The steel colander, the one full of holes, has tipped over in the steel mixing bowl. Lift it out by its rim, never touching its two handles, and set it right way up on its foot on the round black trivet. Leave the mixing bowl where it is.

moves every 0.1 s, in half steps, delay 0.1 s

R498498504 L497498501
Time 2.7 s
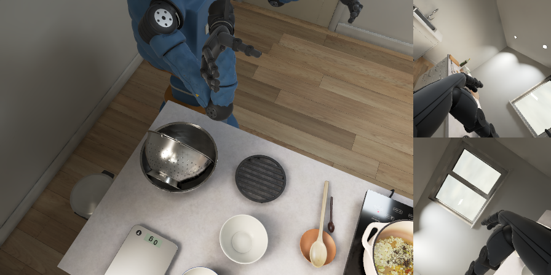C561 R511645378559489420419500441096t517487622i529606624m506607625r482607621e503723403 L595676467444492417417500556096t517513622i529394624m506393625r482393621e569740560

R507498508496500507500t500503501i500498501m500499500r500499500e504508509
R523498517493502517500t500507502i500496501m500498500r500498500e513516523
R538496522490502524500t500502500i500499500m500499500e520520535 L498496504
R546496529489502530500t500501500i500499500m500497500r500498500e523524546
R548498530487504534500t500498499m500498500e516522538
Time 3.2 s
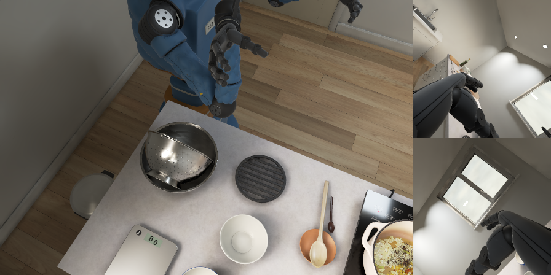C561 R518645382559493420420485442096t517492623i529603624m506606625r482605621e505725408 L595676467444492417417500556096t517513622i529394624m506393625r482393621e569740560

R548498530487504534500t500500501m500497500r500497500
R547498527488502532500i500499501r500499500
R547496527488502532500t500502501m500498500r500498500
R546498529487502534500i500498501
R543500530487500534500t500500501i500499500r500499500
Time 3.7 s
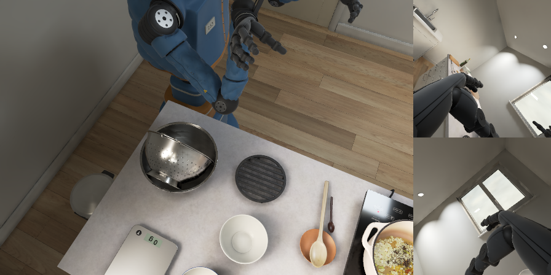C561 R531645389557502418428454448094t517492623i529602625m506602625r482602621e508727413 L595676467444492417417500556096t517513622i529394624m506393625r482393621e569740560

R539500530488500535500t500501500i500499500m500499500r500498500
R537502529488502535500t500510502i500495501m500497500r500498500
R534504529488502532500t500502500i500501499m500499500r500498500
R531506528488502532500t500510502i500499500m500497500r500498500e502506508
R524508527489500533500t500496499i501506498
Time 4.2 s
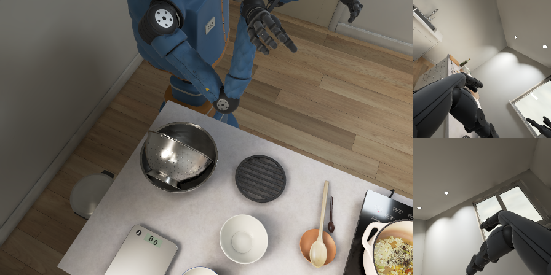C561 R542647397554510416446428457084t517497624i528594627m506600625r483599621e509727413 L595676467444492417417500556096t517513622i529394624m506393625r482393621e569740560

R520510526488500535500t500498499i500504498r500498500
R516512525489500533500i501505498m500498500r500498500
R511514522490500531500t500500499i500504498 L497498501
R503514520490500527500i500504498m500499500
R499514515493500521500i500504498
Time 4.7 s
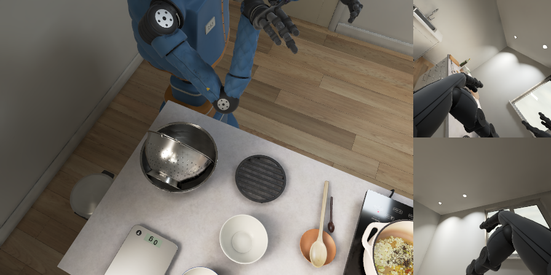C561 R547651403549518414471411465082t517497624i528594627m506597624r483597621e508728413 L595676467444492417417500556096t517513622i529394624m506393625r482393621e569740560

R497508510495500513500t500502500i501507498m500499500
Rt500507501i501504499m500498500
Rt500499500i500503498m500501500
Ri500502498m500501500
Ri500503498
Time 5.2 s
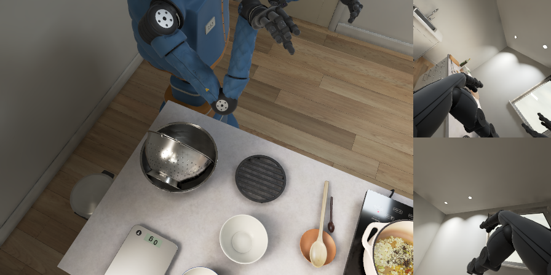C561 R547653405547519414479408468080t517499624i528594627m506596624r483597621e507729413 L595676467444492417417500556096t517513622i529394624m506393625r482393621e569740560

R497498501i500504498
Ri500504498
R496496503i501505498
Rt500506501m500498500
Rt500513501i500502499m500496500
Rt500518501i500498500m500495500
Rt500513500i500498500
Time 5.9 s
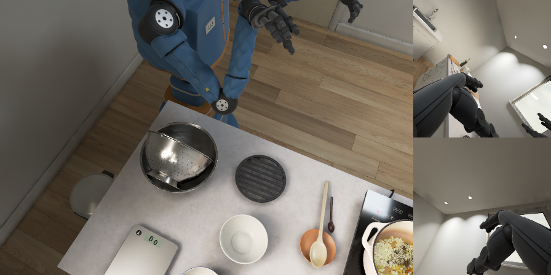C561 R547653405547519414479408468075t517502624i528594627m506595624r483597621e507729413 L595676467444492417417500556096t517513622i529394624m506393625r482393621e569740560

Rt500488499i501505497m500504500
Rt500484499
R497498501m500504500e492498498 L497498501e496496500
Re488498498 Le495494502
Ri500501500e487498500 Le492492502
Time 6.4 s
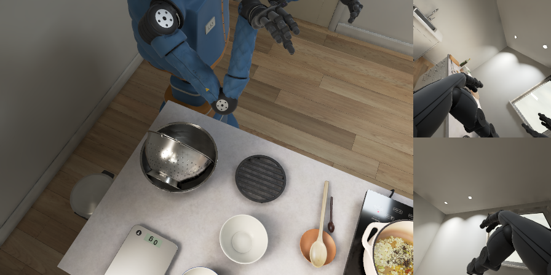C561 R547653405547519414479408468081t517499624i528595625m506597625r483597621e507728413 L595676467444492417417500556096t517513622i529394624m506393625r482393621e569740560

R497500501e485498499 Le491492504
Re482496500 L499498502e489490503
Re479494500 Le486488504
Re478492499 Le486486506
Re475492500 Le486484506
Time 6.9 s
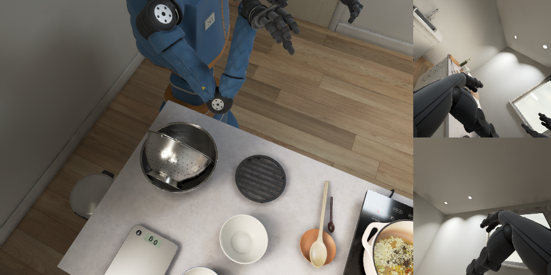C561 R547653405547519414479408468083t517497624i528596625m506597625r483597621e503727413 L595676467444492417417500556096t517513622i529394624m506393625r482393621e566737561

R496500503e474490502 L497500501e483482507
Re470488500 Le481480506
Re470486500 Le481478506
Re470484502 Le480476508
Re468482501 Le480474508
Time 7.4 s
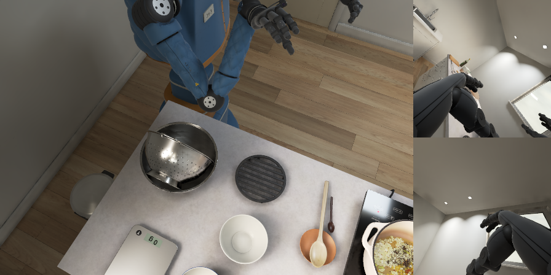C561 R547653405547519414478408468083t517497624i528596625m506597625r483597621e495724413 L595676467444492417417500556096t517513622i529394624m506393625r482393621e561732563

Re468480501 Le479474505
Re470480502 Le479474505
Re470478502 Le481472506
Re470476502 Le482472504
Re470476505 Le482472504
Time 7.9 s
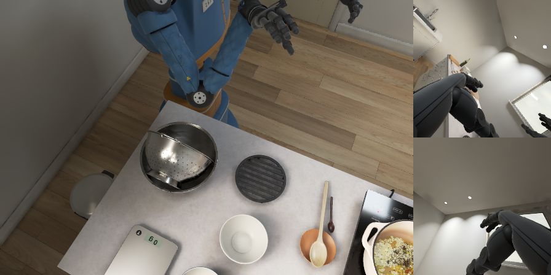C561 R547653405547519414478408468083t517497624i528596625m506597625r483597621e486718413 L595676467444492417417500556096t517513622i529394624m506393625r482393621e555725565

Re470476505 Le482470504
Re471472503 Le483470502
Re474472502 Le482470500
Re475472505 Le484470501
Re475472505 Le484468501
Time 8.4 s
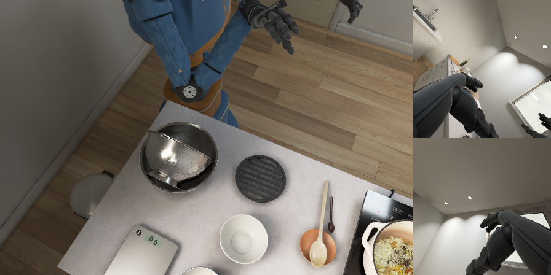C561 R547653405547519414479408468083t517497624i528596625m506597625r483597621e478711414 L595676467444492418417500556096t517513622i529394624m506393625r482393621e550717566

Re476470503 Le484468501
Re478468504 Le485468499
Re478468504 Le485466499
Re478468504 Le486466497
R497496501e480468503 Le487466495
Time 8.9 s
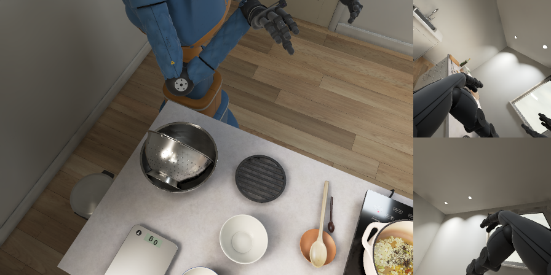C561 R547653405547519414479408468083t517497624i528596625m506597625r483597621e471703415 L595676467444492417417500556096t517513622i529394624m506393625r482393621e545708567

Re482468504 Le487466495
Re482466504 Le488464496
Re485468503 Le489466494
Re489474503 Le491472495
Re492480502 L497496501e496478495
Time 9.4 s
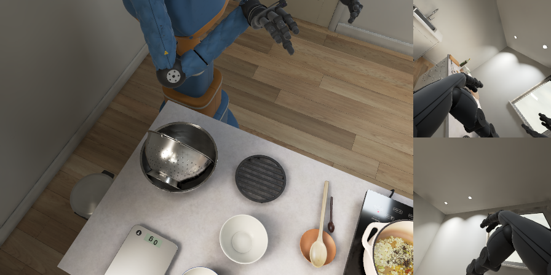C561 R547653405547519414478408468083t517497624i528596625m506597625r483597621e466694416 L595676467444492417417500556096t517513622i529394624m506393625r482393621e541699566

R499496502e495482502 Le497480496
Re496484503 Le497484496
hold
Re496490503 Le499490497
hold
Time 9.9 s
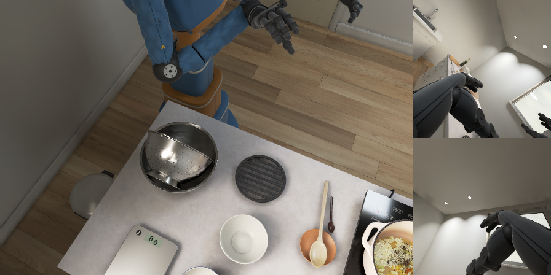C561 R547653405547519414478408468083t517497624i528596625m506597625r483597621e464690417 L595676467444492418417500556096t517513622i529394624m506393625r482393621e540695565

hold
hold
hold
R483510507496496512500
R467528512491494522500t500501500i500499500m500499500r500499500
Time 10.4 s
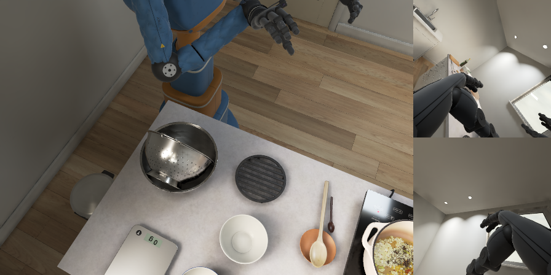C561 R547653405547519414479408468083t517497624i528596625m506597625r483597621e464689417 L595676467444492417417500556096t517513622i529394624m506393625r482393621e540694565

R457540513488492527500t500504500i500498500
R453546511486492531500t500501500m500498500r500498500
R453546511485490533500t500504500i500497500m500498500
R453546511485490533500t500509501i500494501m500496500r500498500e432470471
R451546511486490531500t500501500i500499500m500499500e436466471
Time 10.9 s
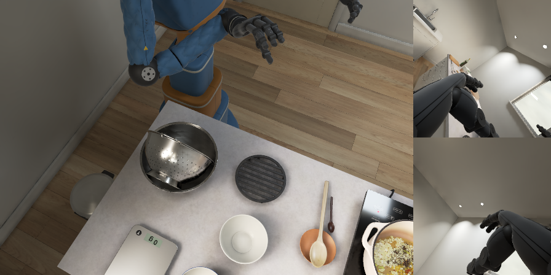C561 R536664408548522415506403478078t517500624i528594625m506595625r483595621e446687411 L595676467444492417417500556096t517513622i529394624m506393625r482393621e540694565

R450546510488490532500t500505500i500497500m500498500r500498500e438464472
R449546507488492532500t500496499i500502499
R447544506488492532500t500498499i500500499r500498500
R445544505488490535500i500501500
R446542503488490535500i500499500r500498500
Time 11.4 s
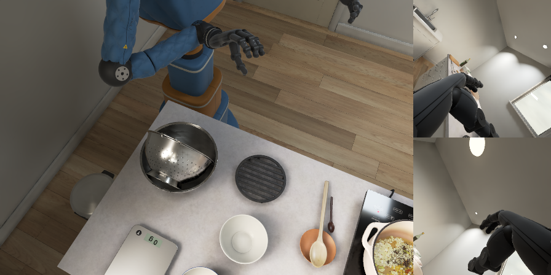C561 R523678409549526417537407493072t517503624i528591624m506592625r483593621e429676403 L595676467444492418417500556096t517513622i529394624m506393625r482393621e540694565

R445542501489492533500m500499500
R444542500489492533500t500501500i500498500m500498500r500498500
R442540499491492534500
R440538498491492534500t500502500i500498500m500498500r500498500
R438538497491492534500i500499500r500499500
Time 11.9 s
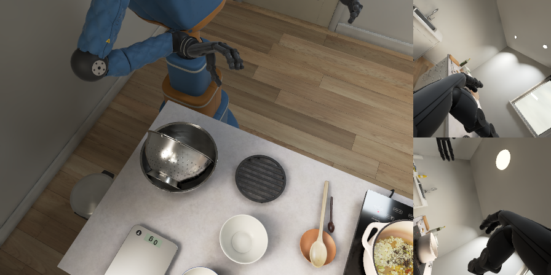C561 R508690409547533418565424506071t517503623i527590625m506591625r484590621e417662397 L595676467444492417417500556096t517513622i529394624m506393625r482393621e540694565

R437536496491494534500t500502500i500499500m500498500r500499500
R435534495490494536500i500499500r500499500
R435534495492494536500t500502500i500498500m500498500r500498500
R435534495495494536500
R433532494493494535500t500502500i500498500m500498500r500498500
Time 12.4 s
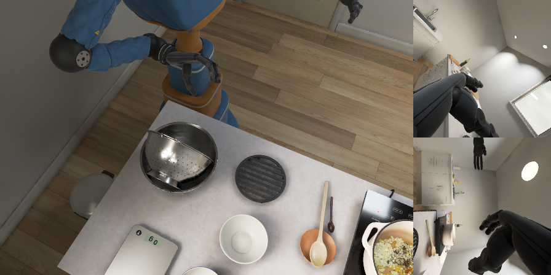C561 R490701407540541418585450517067t517505623i527588625m506588625r484588621e412647392 L595676467444492417417500556096t517513622i529394624m506393625r482393621e540694565

R431528493493494535500
R432528491495496536500t500502500i500498500m500498500r500498500
R433526490495496536500
R434526488492496536500t500502500m500498500r500498500
R438524485492498536500i500499500m500499500r500499500
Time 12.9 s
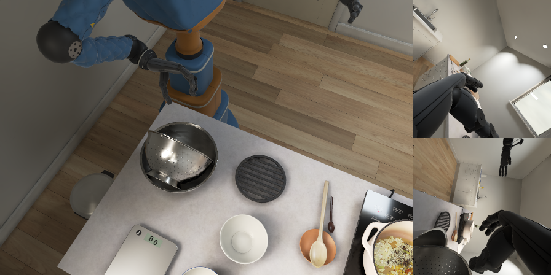C561 R471710404530548417595482524062t517507623i527585625m506586625r484586621e412634388 L595676467444492417417500556096t517513622i529394624m506393625r482393621e540694565

R439524483495498536500r500499500
R443524479493498535500t500505500i500497500m500499500r500499500
R451524474492498532500t500501500i500499500
R461520475494498528500
R471516478495498522500
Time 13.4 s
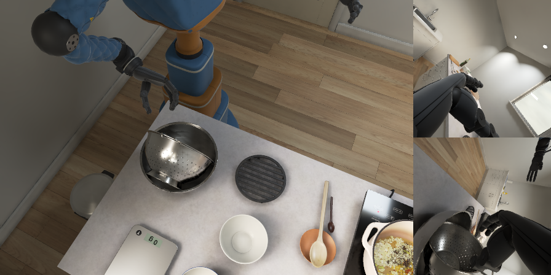C561 R455718397516549414595515527056t517511623i527583625m506584625r484584621e413627386 L595676467444492417417500556096t517513622i529394624m506393625r482393621e540694565

R484508487
hold
hold
hold
hold
R501496503499500502500
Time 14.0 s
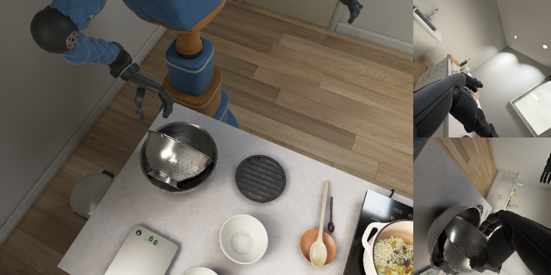C561 R451720394512549413593525527057t517510623i527583625m506584625r484584621e414625386 L595676467444492417417500556096t517513622i529394624m506393625r482393621e540694565

R502496505
hold
hold
hold
R488512476501500498500t500502500i500499500r500497500
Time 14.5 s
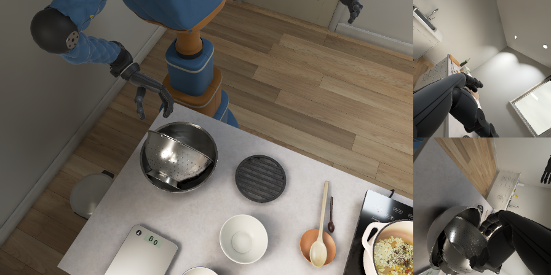C561 R452720394511549413593526527057t517510623i527583625m506584625r484584621e414625386 L595676467444492417417500556096t517513622i529394624m506393625r482393621e540694565

R479526450504500497500t500508500i500495500m500498500r501494500
R481526442t500503500i500497500r500498500
R485522447501500498500t500505500i500495500m500495500r500495500
R488520455t500504500i500495500m500495500r500495500
R489516460m500495500
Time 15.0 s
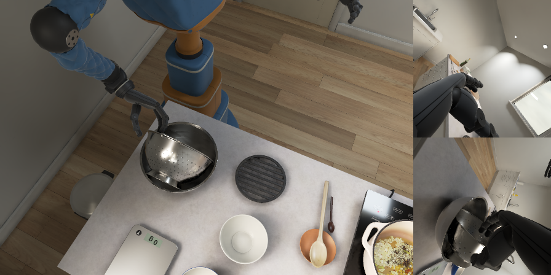C561 R448727381512550414593524527048t517515623i526579625m506580625r485578621e415623386 L595676467444492417417500556096t517513622i529394624m506393625r482393621e540694565

R492512468t500503500i500495500m500495500r500495500
R493510474t500503500m500495500
R496504486t500503500i500498500m500499500
Rt501514498i499493499m500496499
Rt499500500i500500501m500499500
